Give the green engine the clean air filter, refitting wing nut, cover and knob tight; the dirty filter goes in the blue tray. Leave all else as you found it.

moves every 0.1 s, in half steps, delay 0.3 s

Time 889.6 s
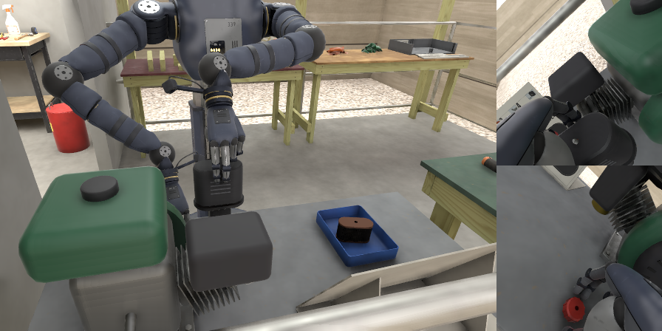C528 R456652434501600500540500408046t515516625i523577626m507577625r490540566l478539560e382553461 L485587408501600500477500597053t515488624i524420626m507420625r490457556l478458551e542531484

hold
hold
L502498500
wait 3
Rt500508500i500492500m500493500 L500500502t501488499i499506499m500506499
Rt500513500i500487500m500488500 Lt500499500i500501500m500501500
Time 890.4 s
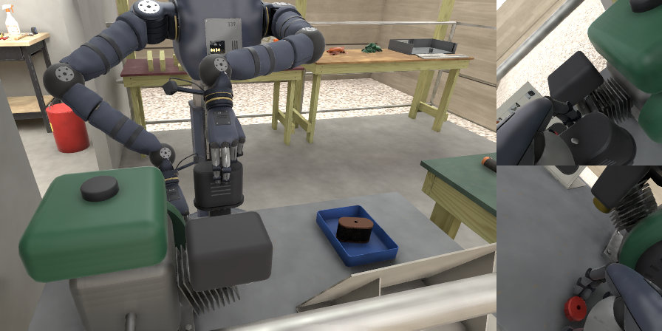C528 R456653434501600500540500408046t515516625i523577626m507577625r490540566l478539560e383554461 L486588407500600500477500597053t515488624i524420626m507420625r490457556l478458551e542532484

Rt500513500i500487500m500488500 Lt500501500i500499500m500499500
Rt500511500i500493500m500489500 Lt500502500i500497500m500497500
Rt500502499i500497499m500499500 Lt500503500i500496500m500496500
Rt501510497i499494498m499498498r500501499l501500499 Lt500506500i500493500m500493500r500501502l500501501
Rt502518494i499490497m499494496r500500497l501500497 Lt500507500i500493500m500493500r500502503l501501504
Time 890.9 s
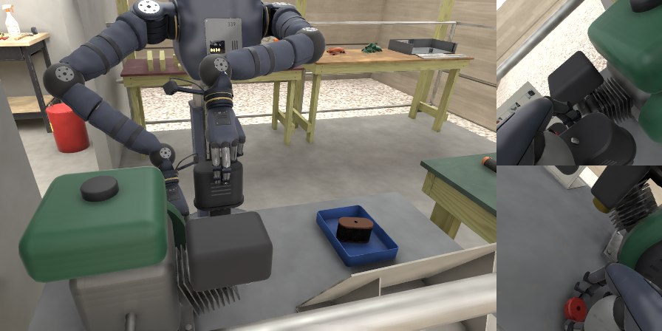C528 R456652434501600500540500408026t515525626i524566626m507566626r490540566l478539560e383554461 L486588408500600500477500597057t516491625i524418626m507418625r490457556l478458551e542532484

Rt503524492i498487496m499490496 Lt500504500r500502507l501502506
Rr500500497l501500497 Lr500500504l500500504
Ri498486496r500500497l500500498 Lr500500503l500500502
R500478500500494500500r500500497l500500498e495480494 L500484500r500500502l500500502
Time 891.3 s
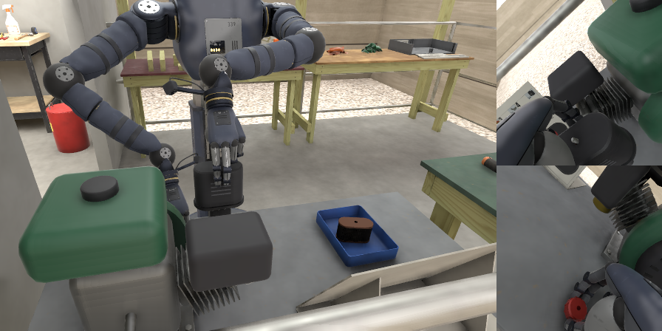C528 R456653434501600500540500408024t515527624i524566626m506566625r490540564l479539558e383554461 L486588408500600500477500597070t516496625i524411626m507411625r490458558l478460553e542532484

R500434500500480500500r500500497l500500498e475448494 L500450500
R500400500500470500500e460426500 L507424505r500500502
R500390502500468500500r500501497l500501498e458422506 L518420516r500500502l501500501
R500390502500466500500e461418510 L537432531l501500501
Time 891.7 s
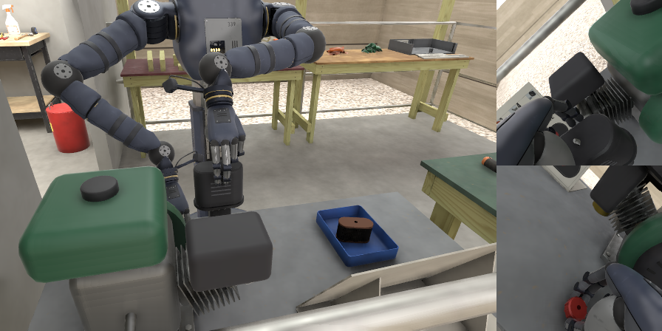C528 R456646434501600500546500411023t515527624i525566626m506566625r490540560l479540555e380548460 L486583407500600500477500597072t516497625i524410626m507410625r490459563l478460557e542530484

R502390500500466500500 L561458549r500501501
R504412500502472500500r500501498l500501498 L561480547r500501501l500501501
R502456502 L535494527
hold
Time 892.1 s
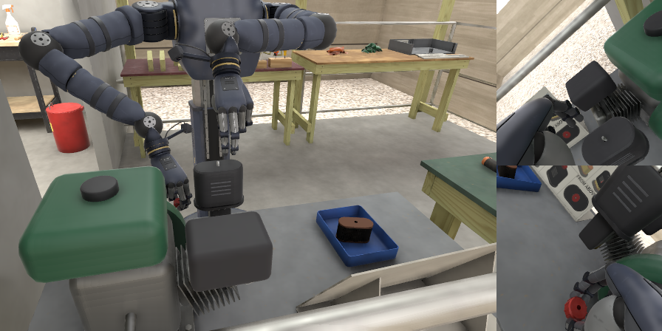C528 R456622434501600499567499426023t515527624i525566626m506566625r490541558l478541553e371531463 L493569414501600499477501597072t516497625i524410626m507410625r490459565l479460559e554523486

R496502498500500500500r499502499
Ll501500500
hold
R506480501500494500500 L519496514
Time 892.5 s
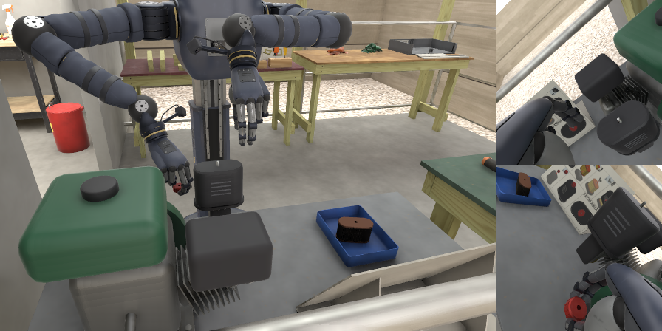C528 R456616434501600500572499430023t515527624i525566626m506566625r490542556l478541551e369527464 L497568417500600500477500597072t516497625i524410626m507410625r490460566l478461559e559522488

R514444505500480500500e489478509 L550492540
R521416506500470502500 L572488558
R523406508500466502500e489464511 L580484565
R523406508500466500500e491466511 L583486567e583490554
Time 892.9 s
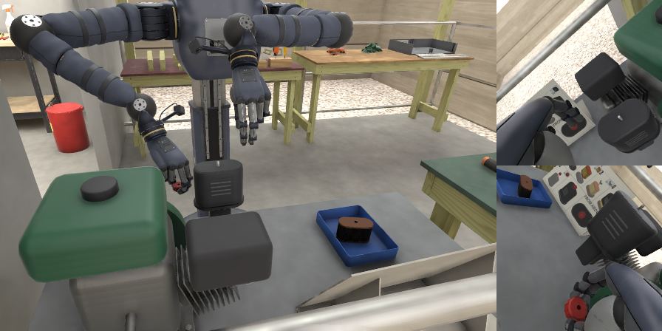C528 R457611434501600500576499435023t515527624i525566626m506566625r490543556l478541551e368525465 L502567421501600500477500597072t516497625i524410626m507410625r490460566l479461559e565522490

R523408508502466500500e498462504 L580486565502498500500e578488561
R522412502502466500500e506462497 L578486565e573492568
R526422494500466500500e513470491 L578486565e571496574
R531430485500466500500e524474482 L578486565e568496580
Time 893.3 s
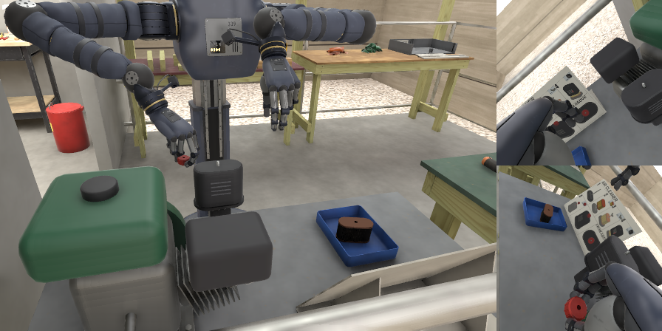C528 R462590436500600500590500457023t515527624i525566626m506566625r490543556l478541551e367516467 L520564435501600499477501597072t516497625i524410626m507410625r490460566l479461559e583521502

R534442475502466500500e534478475 L580486565e564496584
R536454460502466500500 L580486563e559494591
R541466448500466500500 L578488563
R546478437500468500500 L563490552
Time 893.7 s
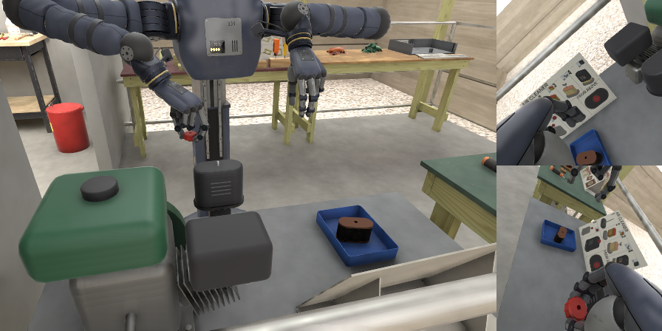C528 R467576434500600500598500478023t515527624i525566626m506566625r490543556l478541551e369512465 L535561447501600499476501597072t516497625i524410626m507410625r490460566l479461559e595520514

R549488427500468500500 L530494525
R549498423500468500500e590512451
R545506425500468500500t502521493i497485495 L500500496
R533508443498476500500
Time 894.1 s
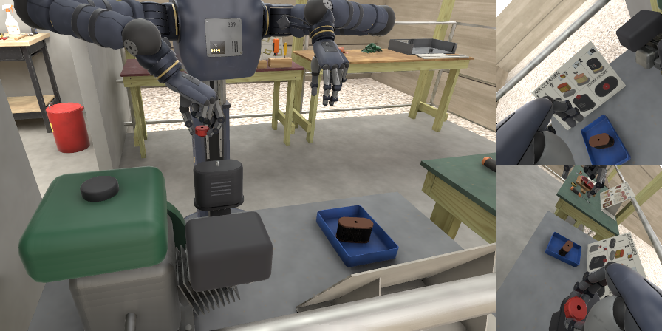C528 R477569421500600501600500503023t515527624i525566626m506566625r490543556l478541551e381510456 L550559460501600499476501597072t516497625i524410626m507410625r490460566l479461559e606520534

R516504474498490498500
R504498496
hold
hold
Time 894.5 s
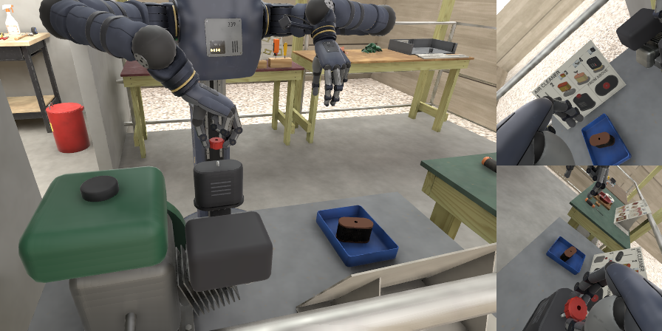C528 R486570407500600501597500524023t514527624i524565626m506565625r490543556l478541551e401514446 L551559459501600500476500597072t516497625i524410626m507410625r490460566l479461559e607519535

hold
hold
R502500498 L502502498
hold
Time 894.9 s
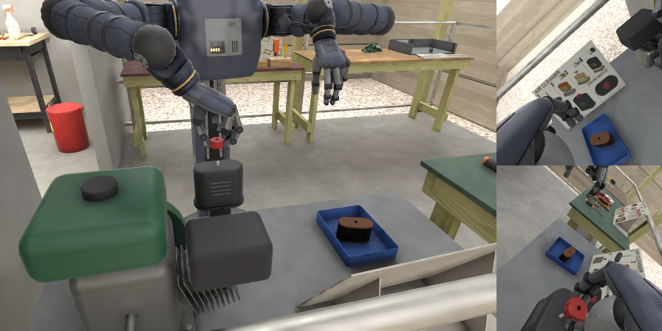C528 R485570408501600500597499523023t514527624i524565626m506565625r490543556l478541551e401514446 L550559459501600500476500597072t516497625i524410626m507410625r490460566l479461559e607519535

hold
hold
R498516500
R498530502
